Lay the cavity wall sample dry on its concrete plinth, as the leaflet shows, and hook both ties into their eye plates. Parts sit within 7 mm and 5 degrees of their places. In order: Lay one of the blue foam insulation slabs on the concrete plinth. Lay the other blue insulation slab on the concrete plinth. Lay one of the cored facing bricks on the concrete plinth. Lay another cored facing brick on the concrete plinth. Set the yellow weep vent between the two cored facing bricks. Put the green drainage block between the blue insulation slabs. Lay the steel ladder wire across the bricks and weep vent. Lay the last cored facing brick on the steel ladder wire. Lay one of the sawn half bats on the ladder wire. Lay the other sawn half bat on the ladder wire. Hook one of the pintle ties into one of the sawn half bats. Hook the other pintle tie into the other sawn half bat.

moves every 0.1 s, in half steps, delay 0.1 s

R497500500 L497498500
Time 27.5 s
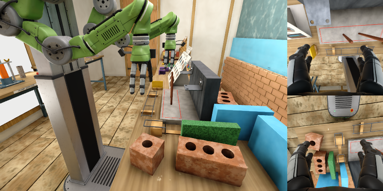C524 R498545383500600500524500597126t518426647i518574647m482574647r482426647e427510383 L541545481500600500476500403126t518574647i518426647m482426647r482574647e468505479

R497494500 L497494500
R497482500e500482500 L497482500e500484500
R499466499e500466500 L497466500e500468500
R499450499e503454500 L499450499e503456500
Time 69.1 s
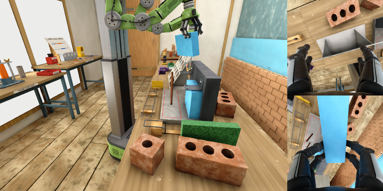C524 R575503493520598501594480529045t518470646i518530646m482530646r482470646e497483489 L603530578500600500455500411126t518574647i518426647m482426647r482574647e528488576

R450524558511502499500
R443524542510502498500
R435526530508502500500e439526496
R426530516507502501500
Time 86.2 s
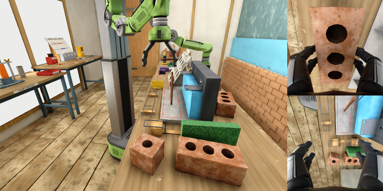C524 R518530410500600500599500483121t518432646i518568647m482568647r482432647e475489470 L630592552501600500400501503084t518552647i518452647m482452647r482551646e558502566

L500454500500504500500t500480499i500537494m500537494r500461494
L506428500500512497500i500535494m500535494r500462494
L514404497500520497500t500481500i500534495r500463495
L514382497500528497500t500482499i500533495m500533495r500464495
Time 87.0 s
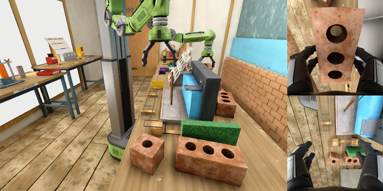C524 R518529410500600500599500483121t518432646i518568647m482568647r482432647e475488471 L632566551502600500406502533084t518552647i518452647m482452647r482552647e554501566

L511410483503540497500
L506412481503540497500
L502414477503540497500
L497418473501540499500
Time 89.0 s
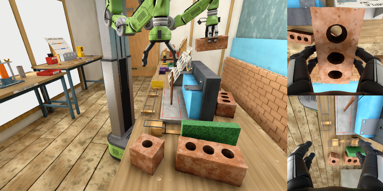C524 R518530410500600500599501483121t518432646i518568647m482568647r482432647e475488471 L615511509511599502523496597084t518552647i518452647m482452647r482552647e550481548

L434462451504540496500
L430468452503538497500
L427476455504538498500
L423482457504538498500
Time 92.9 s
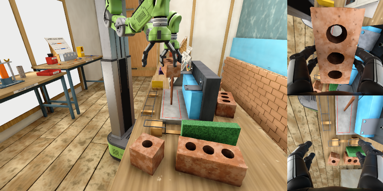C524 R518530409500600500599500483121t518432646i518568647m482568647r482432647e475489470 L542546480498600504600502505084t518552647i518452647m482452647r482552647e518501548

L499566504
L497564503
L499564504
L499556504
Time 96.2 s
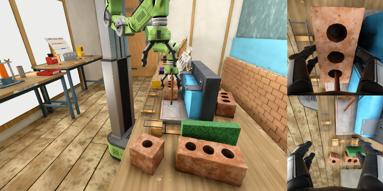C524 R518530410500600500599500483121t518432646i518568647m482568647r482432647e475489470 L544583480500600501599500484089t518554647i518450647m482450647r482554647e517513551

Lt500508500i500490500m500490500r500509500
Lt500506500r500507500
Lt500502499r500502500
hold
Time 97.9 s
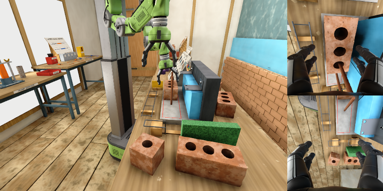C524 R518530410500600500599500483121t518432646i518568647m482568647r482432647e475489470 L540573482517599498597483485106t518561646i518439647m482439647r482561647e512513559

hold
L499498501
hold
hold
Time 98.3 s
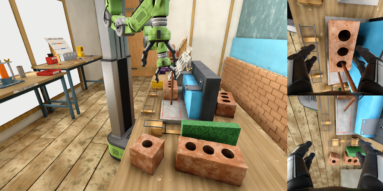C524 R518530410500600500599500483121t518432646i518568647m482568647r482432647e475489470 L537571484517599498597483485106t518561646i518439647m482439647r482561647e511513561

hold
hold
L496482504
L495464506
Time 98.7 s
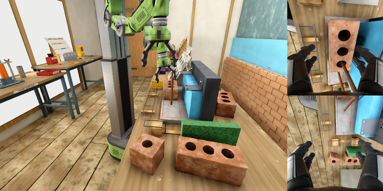C524 R518530410500600500599500483121t518432646i518568647m482568647r482432647e475489470 L537571484517599498597483485106t518561646i518439647m482439647r482561647e511513561

L491450513497500503500
L488444525497500506500
L499442531497502506500
L513444536499506504500
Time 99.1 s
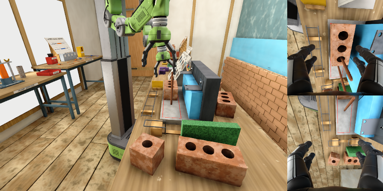C524 R518530410500600500599500483121t518432646i518568647m482568647r482432647e475489470 L535560487515599496598485485106t518561646i518439647m482439647r482561647e510512563

L533440541502508504500
L549436542502510504500
L566434541504512504500
L577438543506510503500
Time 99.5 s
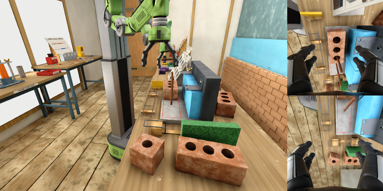C524 R518530410500600500599500483121t518432646i518568647m482568647r482432647e475489470 L543548495511599495597488479106t518561646i518439647m482439647r482561647e511509567

L583442543504508504500
L586448546506508505500
L591454545506506505500
L593462547507502507500
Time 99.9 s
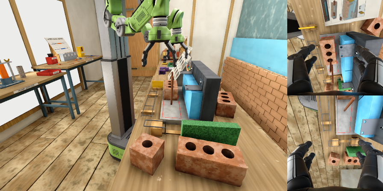C524 R518530410500600500599500483121t518432646i518568647m482568647r482432647e475489470 L561536504507600497596493472106t518561646i518439647m482439647r482561647e515503565

L594474548508498510500
L595484554506496511500
L592494562506492511500
L585500567506490511500
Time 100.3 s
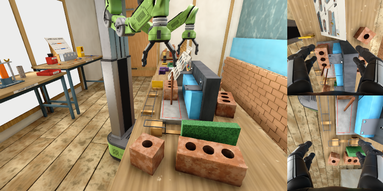C524 R518530410500600500599500483121t518432646i518568647m482568647r482432647e475489470 L580531514498600502596502473106t518561646i518439647m482439647r482561647e524495560

L576502577505490510500
L566502588503490506500
L550502597501492501500
L539500603501492499500
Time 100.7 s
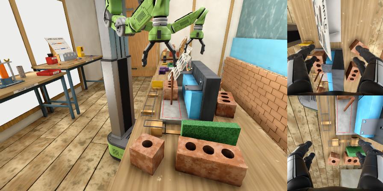C524 R518530410500600500599500483121t518432646i518568647m482568647r482432647e475489470 L597532534491600504598510480106t518561646i518439647m482439647r482561647e535491563

L528498606501494496500
L519494607500496494500
L512492608498496493500
L508492607498498493500
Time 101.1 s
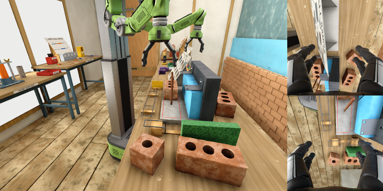C524 R518530410500600500599500483121t518432646i518568647m482568647r482432647e475489470 L601531553493600502598507484106t518561646i518439647m482439647r482561647e534491568

L504492596500498492500
L501492582500498492500
L499494567500500494500
L495496550500500497500
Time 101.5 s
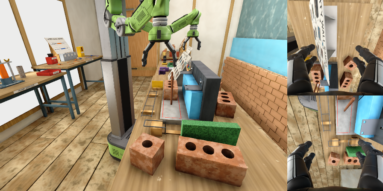C524 R518530410500600500599500483121t518432646i518568647m482568647r482432647e475489470 L603530572499600500599501485106t518561646i518439647m482439647r482561647e531494574

L497496527500500497500
hold
hold
hold
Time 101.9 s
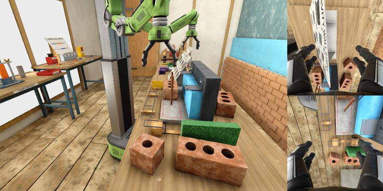C524 R518530410500600500599500483121t518432646i518568647m482568647r482432647e475489470 L602529577500600500599500485106t518561646i518439647m482439647r482561647e531495576

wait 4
L497500500
Le490462499
hold
hold
B500498501
B501492504
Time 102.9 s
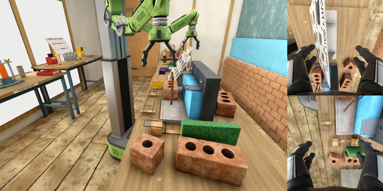C524 R518530410500600500599500483121t518432646i518568647m482568647r482432647e475489470 L602530577500600500599500485106t518561646i518439647m482439647r482561647e530495576

B503483508
B505473513
B507464517
B508456521
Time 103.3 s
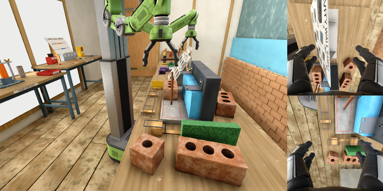C524 R519529406500600500599500486121t518432646i518568647m482568647r482432647e475489464 L600530575500600500599500487106t518561646i518439647m482439647r482561647e528495571

B509450524
B510444527
B511440529
B512438530
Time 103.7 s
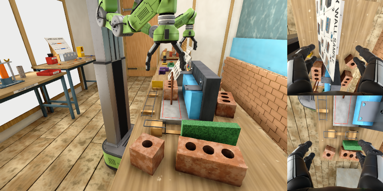C524 R522530388500600500600500492121t518432646i518568647m482568647r482432647e474489445 L591530562500600500600500494106t518561646i518439647m482439647r482561647e520495555

B513437530
B512437530
B512439530
B511442528
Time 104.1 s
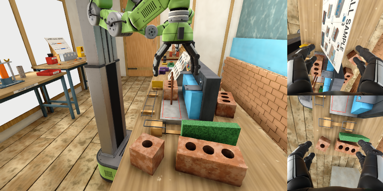C524 R529530368500600500600500501121t518432646i518568647m482568647r482432647e476489420 L582530547500600500600500503106t518561646i518439647m482439647r482561647e512495533

B510446526
B509452523
B508460519
B506467515
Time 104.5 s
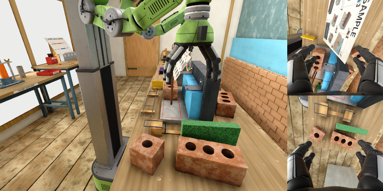C524 R535530350500600500600500509121t518432646i518568647m482568647r482432647e479489398 L575529533500600501599500510106t518561646i518439647m482439647r482561647e506495514

B504475512
B502485508
hold
hold
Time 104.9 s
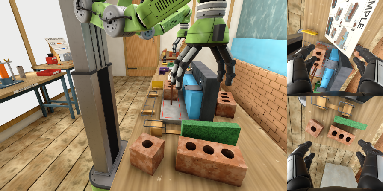C524 R539530341500600500599500513121t518432646i518568647m482568647r482432647e481489388 L572529526500600501599500514106t518561646i518439647m482439647r482561647e503495505

hold
hold
hold
hold
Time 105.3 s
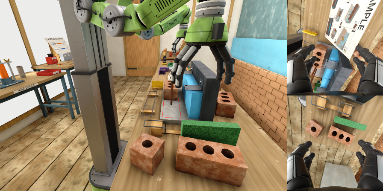C524 R539529343500600500599500513121t518432646i518568647m482568647r482432647e481489388 L572530528500600500599500514106t518561646i518439647m482439647r482561647e503495505

hold
hold
hold
hold
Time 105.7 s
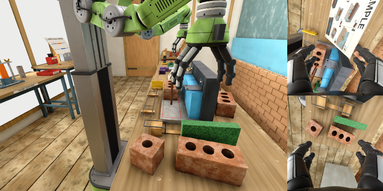C524 R539530342500600500599500513121t518432646i518568647m482568647r482432647e481489388 L572530527500600500599500514106t518561646i518439647m482439647r482561647e503495505

R500508500500494500500t500504500i500497500m500497500r500503500
R501520496500486500500t500506500i500495500m500495500r500505500
R503532494500478500500t500503500i500499500m500499500r500501500
R504538493500472500500t500506502i500490502m500490502r500510502
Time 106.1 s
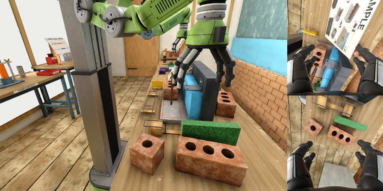C524 R540532342500600500598500517114t518435646i518565647m482565647r482435647e481490388 L572530527500600500599500514106t518561646i518439647m482439647r482561647e503495505

R507544493499466499500t500499500i500499500m500499500r500501500
R508548491499462499500t500502501i500494501m500493501r500507501
R510550492499460499500t500509501i500485501m500485501r500515501
R511550491499460499500t500500499i500502499m500503499r500497499
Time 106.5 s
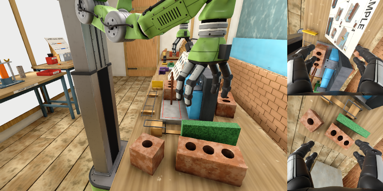C524 R541541340499600500592501540108t518437647i518561648m482560647r482440648e482494387 L572530527500600500599500514106t518561646i518439647m482439647r482561647e503495505

R512550492499462499500
R512548492499462499500
R514546494499460499500i500505499
R514546494500460500500
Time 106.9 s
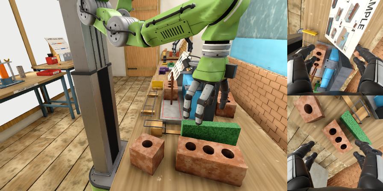C524 R544552338500600499576501565107t518438646i518561647m482562647r482439647e484497386 L572530527500600500599500514106t518561646i518439647m482439647r482561647e503495505

R514546494500460500500
R515544495500460497500
R514542497500464497500
R511540497499466499500
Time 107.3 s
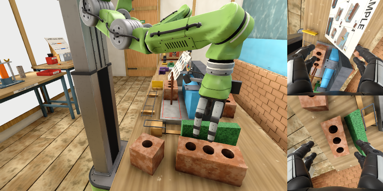C524 R548562337500600500554501584110t518437646i518563647m482563647r482437647e487499384 L572530527500600500599500514106t518561646i518439647m482439647r482561647e503495505

R508542500500472500500
R507544498501478499500
R504544498500484497500
R501538499499492499500
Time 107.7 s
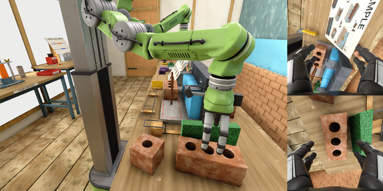C524 R550571337500600500535500594110t518437646i518563647m482563647r482437647e489501382 L572530527500600500599500514106t518561646i518439647m482439647r482561647e503495505

R499524501499496499500
hold
hold
hold
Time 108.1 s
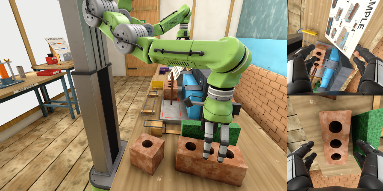C524 R551577336500600500531500595110t518437646i518563647m482563647r482437647e489503382 L572530527500600500599500514106t518561646i518439647m482439647r482561647e503495505

hold
R500512500
R501528501501500501500
R500536503
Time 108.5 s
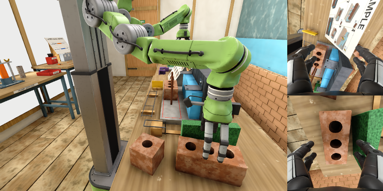C524 R551578336500600500531500595110t518437646i518563647m482563647r482437647e489503382 L572530527500600500599500514106t518561646i518439647m482439647r482561647e503495505

R500536503
R499536501
R499534501
R497530500
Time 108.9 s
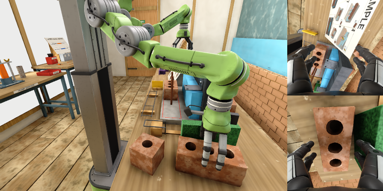C524 R551586337499600501531500595110t518437646i518563647m482563647r482437647e491505381 L572530527500600500599500514106t518561646i518439647m482439647r482561647e503495505

R497524500
hold
R499502501
hold
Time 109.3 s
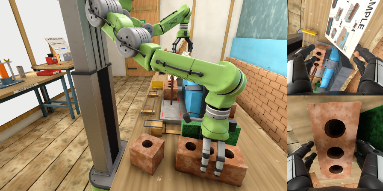C524 R551591337500600501531500595110t518437646i518563647m482563647r482437647e492506380 L572530527500600500599500514106t518561646i518439647m482439647r482561647e503495505

hold
Rt500506500i500498500m500497500r500503500
Rt500511500i500492500m500491500r500508500
Rt500514500i500488500m500488500r500512500
Rt500509500i500488500m500488500r500512500
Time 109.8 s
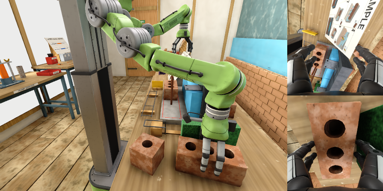C524 R551591337500600500531500595102t518443646i518560647m482560647r482440647e492506381 L572530527500600500599500514106t518561646i518439647m482439647r482561647e503495505

Ri500495500m500495500r500505500
Rt500491500i500501500m500499500r500505500
Rt500501501i500487500m500486500r500513500
Rt500513501i500471498m500471498r500528498
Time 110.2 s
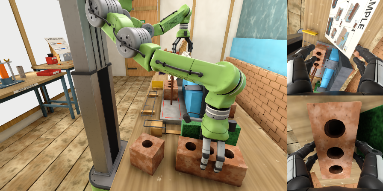C524 R551591337500600500531500595092t518445647i518552647m482552646r482449646e492506381 L572530527500600500599500514106t518561646i518439647m482439647r482561647e503495505

Rt500526499i500460494m500460494r500540494
Rt500522499
R499496499
R499486499
R499470499500498500500e499488501
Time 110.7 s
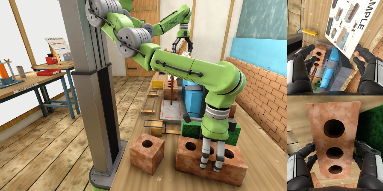C524 R551591337500600501531500595084t518449647i518549647m482549647r482449647e492506381 L572530527500600500599500514106t518561646i518439647m482439647r482561647e503495505

R504448496500496500500t500520499i500464494m500464494r500538494
R515420489497494500500t500520499i500466495m500465495r500537495
R526396486494488500500
R533370487496484502500t500518499i500467495m500467495r500536495
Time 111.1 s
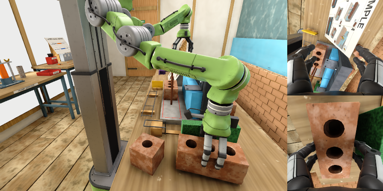C524 R552585336498600501529500596084t518449647i518549647m482549647r482449647e492504381 L572530526500600501599500514106t518561646i518439647m482439647r482561647e503495505

R541364488497480503500r500535495
R549366488496476504500r500536495
R550378499497474503500
R550378505496474502500
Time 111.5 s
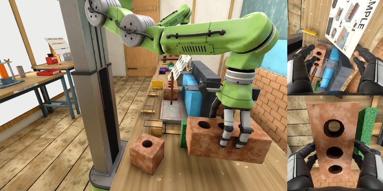C524 R560561334495600498512502599084t518449647i518549647m482549647r482449647e499493378 L572530527500600500599500514106t518561646i518439647m482439647r482561647e503495505

R546386518497474500500
R540396531499474499500
R538402548501474496500
R532406559501474493500
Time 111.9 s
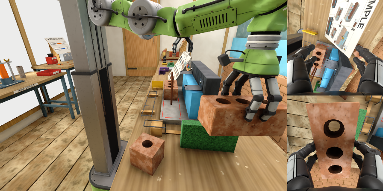C524 R569543338495600497493503600084t518449647i518549647m482549647r482449647e504485379 L572530526500600501599500514106t518561646i518439647m482439647r482561647e503495505

R527412574500474492500
R522416585499472489500
R514420594499472489500
R506426600499472489500
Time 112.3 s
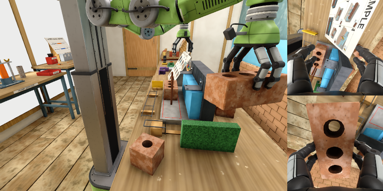C524 R574530351501600497477504597084t518449647i518549647m482549647r482449647e503482384 L572530526500600501599500514106t518561646i518439647m482439647r482561647e503495505

R495430601498472487500
R486432601497470486500e466506540
R474436600494470486500e463510537
R465442601492470488500
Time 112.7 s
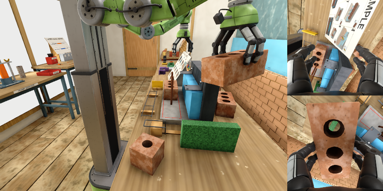C524 R574518374512599496455509589084t518449647i518549647m482549647r482449647e494483395 L572530527500600500599500514106t518561646i518439647m482439647r482561647e503495505

R456448598492470490500
R449456597491470492500
R443470592491470495500
R442482588493470499500
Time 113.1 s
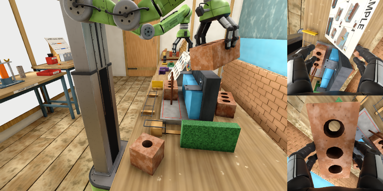C524 R566511391519598493440517578084t518449647i518549647m482549647r482449647e485484400 L572530527500600500599500514106t518561646i518439647m482439647r482561647e503495505

R440498581494472503500
R440510575496472507500
R438524574498472511500
R437536572501472514500
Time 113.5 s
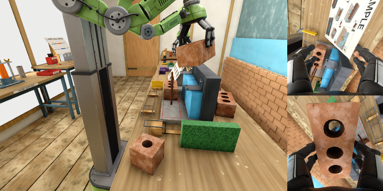C524 R554513408519598492425520563084t518449647i518549647m482549647r482449647e475488402 L572530527500600500599500514106t518561646i518439647m482439647r482561647e503495505

R437544567502472515500
R440548559504474517500
R447544552504478517500
R455538543503482514500
